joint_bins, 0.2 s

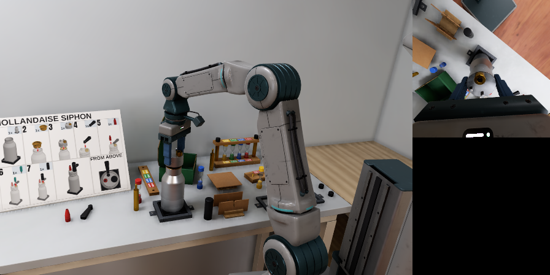R joints 69 16 9 94 -3 70 -19, 294 -422 202, 0 0 -100, 64 77 0, 59. Torso joints 488. Base. Camera 406 579 689, -19 -91 -38, -98 18 7

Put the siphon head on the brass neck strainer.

135 128 136 131 125 125 65 113 128 128 128 128
